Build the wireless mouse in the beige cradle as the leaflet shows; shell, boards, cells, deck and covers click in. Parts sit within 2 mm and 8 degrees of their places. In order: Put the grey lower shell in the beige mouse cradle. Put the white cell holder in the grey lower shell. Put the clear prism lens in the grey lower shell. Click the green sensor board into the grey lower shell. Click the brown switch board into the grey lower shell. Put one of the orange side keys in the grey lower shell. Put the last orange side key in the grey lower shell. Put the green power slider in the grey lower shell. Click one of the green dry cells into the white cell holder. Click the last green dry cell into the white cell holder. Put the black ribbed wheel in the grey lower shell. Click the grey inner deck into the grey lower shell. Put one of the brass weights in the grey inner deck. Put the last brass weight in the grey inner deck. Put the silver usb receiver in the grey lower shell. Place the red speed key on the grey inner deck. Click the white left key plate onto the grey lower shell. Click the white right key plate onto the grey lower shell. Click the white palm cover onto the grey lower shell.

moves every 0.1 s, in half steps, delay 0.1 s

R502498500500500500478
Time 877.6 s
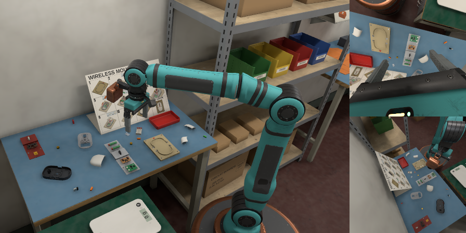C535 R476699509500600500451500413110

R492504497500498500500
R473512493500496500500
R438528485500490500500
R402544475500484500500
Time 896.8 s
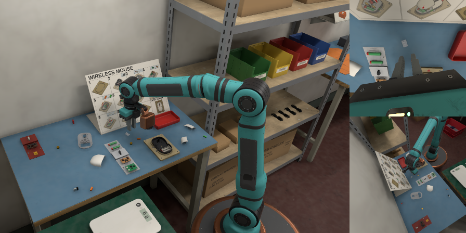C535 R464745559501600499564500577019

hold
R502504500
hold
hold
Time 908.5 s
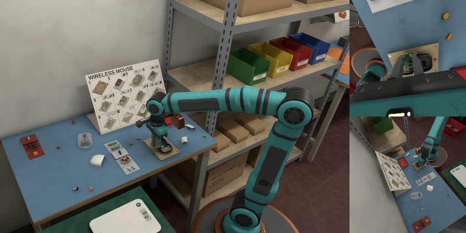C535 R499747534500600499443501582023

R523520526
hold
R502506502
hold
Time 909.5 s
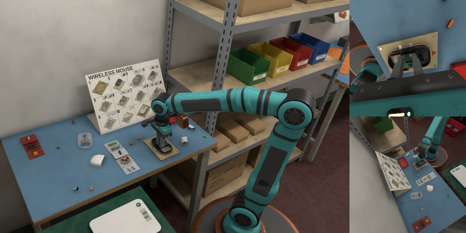C535 R502750538500600500443500582023

R500508500
R502508500
hold
hold
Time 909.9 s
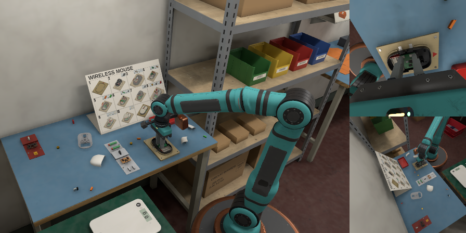C535 R502752537500600500443500582023

hold
R502500500500500500510
R502500500500500500507
hold
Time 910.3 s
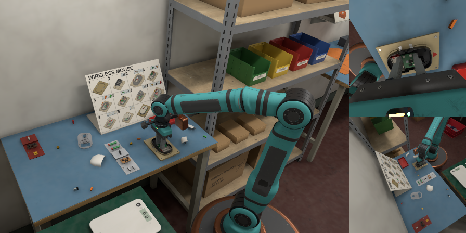C535 R502752537500600500443500582030

hold
R502498500
R502492502
R505486505
R506484515
R509488523
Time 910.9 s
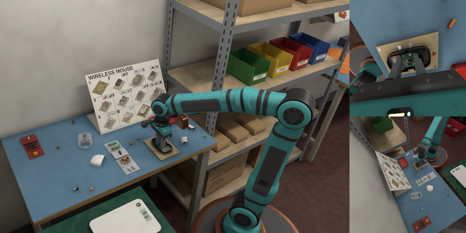C535 R502751538500600500443500582030

R506494519
hold
R503496510502502502472
hold
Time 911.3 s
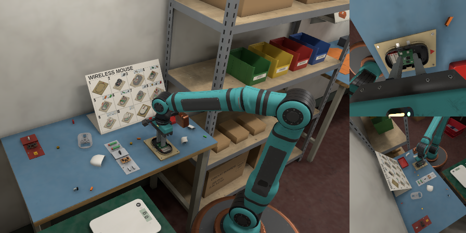C535 R502750540500600499442501582029

hold
R502498502
R502504500
R502512500
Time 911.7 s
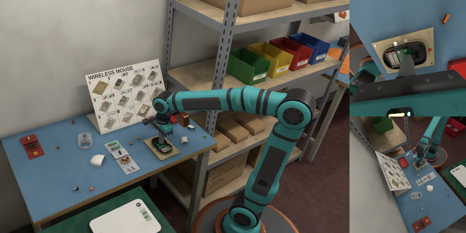C535 R503750541500600500443500582000

R502520498
R502522498
R502518498
hold
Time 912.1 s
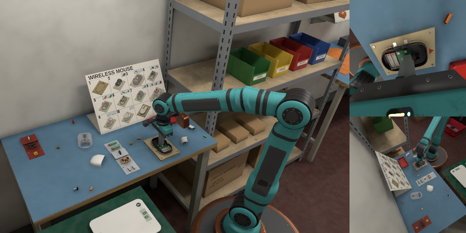C535 R503752541499600501443499582000

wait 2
R502500498
R500480496498498498500
R493458491500490500500
R482440482500476500500
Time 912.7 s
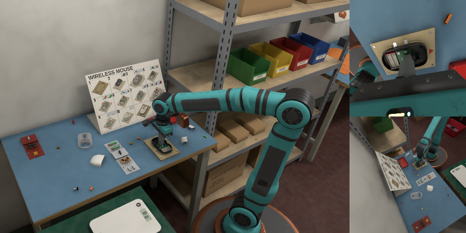C535 R502750541500600500442500582000

R458444467500450500500
R434460451500422500500
R412478438500400500500
R405488428500390500540
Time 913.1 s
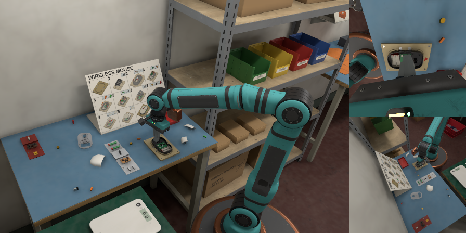C535 R495743535500600500421500561000

R403494427500388500540
R401498425498386500531
R401502427498386502500
R405506428498390502500
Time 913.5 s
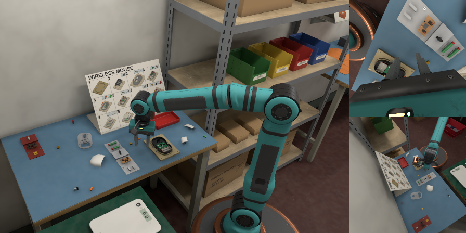C535 R479742524501600501400501501042

R416514437498404502500
R434524449498422502500
R458526469498450502500
R480524484
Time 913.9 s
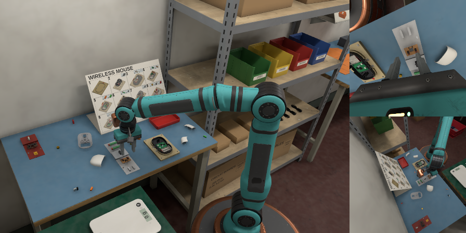C535 R464746513500600500416500446042

R496516496
hold
R502504500500500500500
hold
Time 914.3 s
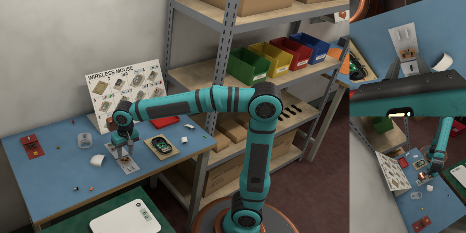C535 R463748512500600500418500443042

hold
hold
hold
R502510500
R504520498500498500500
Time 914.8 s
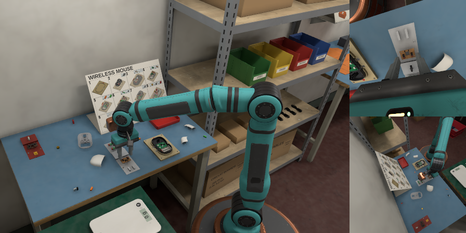C535 R463748512500600500418500443042

R504526498
R502520500
R502512500
hold
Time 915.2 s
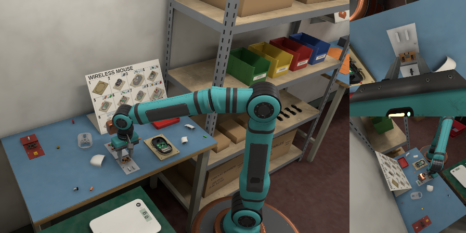C535 R463752512500600500418500443042

R502500500
hold
R502496500500500500479
hold
hold
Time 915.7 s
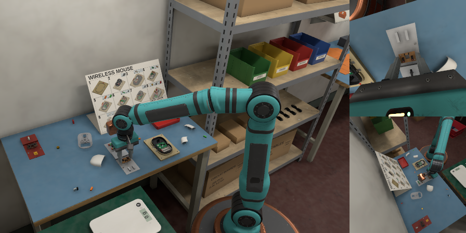C535 R463753512500600500418500443030

hold
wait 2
R502482502
R504466504
R516448514
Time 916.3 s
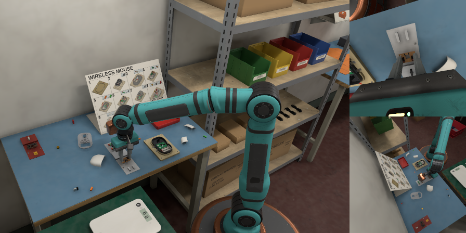C535 R463752512500600500418500443029

R534444532
R563454559
R588470584
R604484601
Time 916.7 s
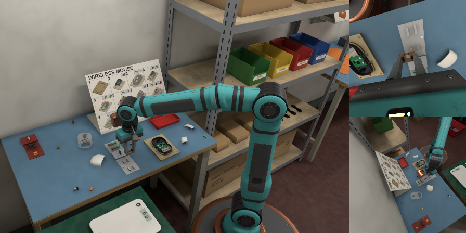C535 R469744518500600500418500442029

R611492606
R611498606
R608502602
R593508588
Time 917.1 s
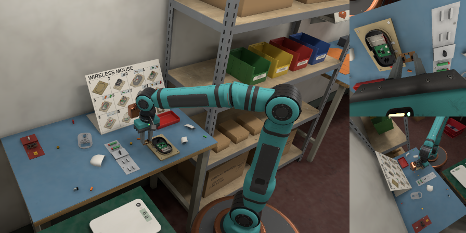C535 R487743535500600499418499443029

R573512570
R545516543
R523516522
hold
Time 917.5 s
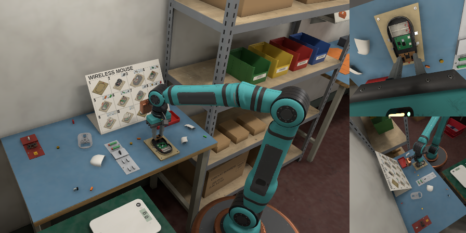C535 R498745546500600500418500443029

R502504502
R502500500
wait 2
R502500498
R500504498
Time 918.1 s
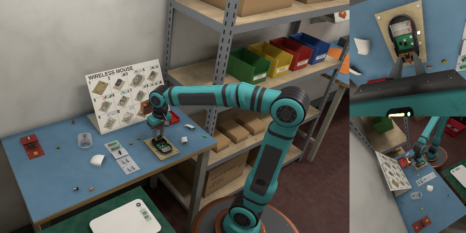C535 R499746547500600500418500443029

R500510498
R500516500
R502520500
R502522500
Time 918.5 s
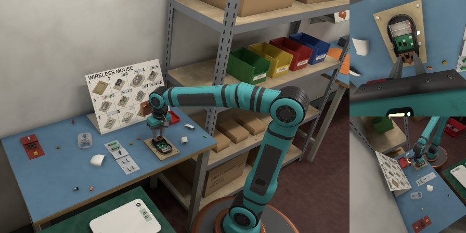C535 R499748547500600500418500443029

R502518500
R502512500
hold
R502502500
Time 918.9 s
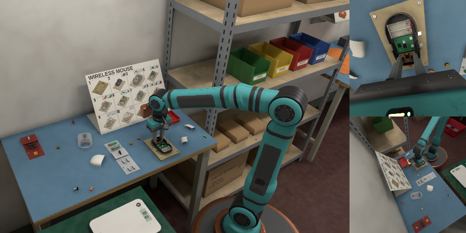C535 R499751547500600500418500442029

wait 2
R502504500
R502508500
R502512500
R502516500
hold
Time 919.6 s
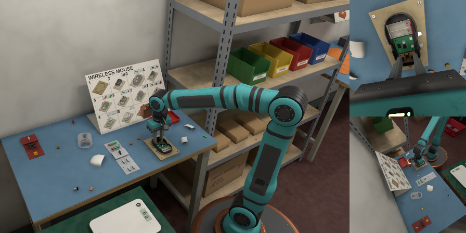C535 R499752547500600500418500443029

hold
R502504500
R502496500
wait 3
R502494500500500500510
R502494500500500500504
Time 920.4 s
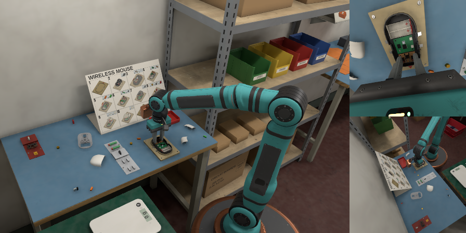C535 R499752547500600500418500443029

hold
hold
R502496500
R502480500
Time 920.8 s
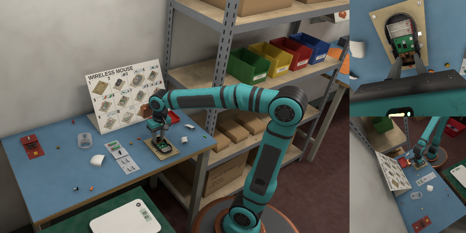C535 R499751547500600500418500443033

R498464500500496500500
R482450504500478500500
R461450509500454500500
R433462514500424500500
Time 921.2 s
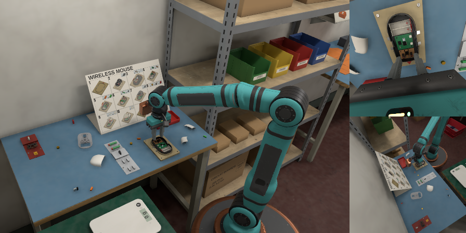C535 R497746547500600500422500438033

R412476518500402500485
R402490521500390500500
R402502521500390500500
R414516520500404502500
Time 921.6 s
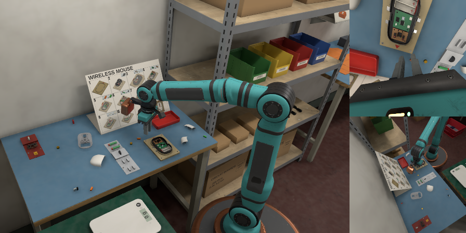C535 R483742550501600500466500406018

R431526514500422502500
R457528509500450502500
R480526502
R496516500
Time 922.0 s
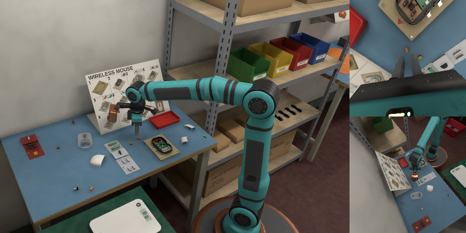C535 R472746553500600500508500400018

R500510500
hold
hold
hold
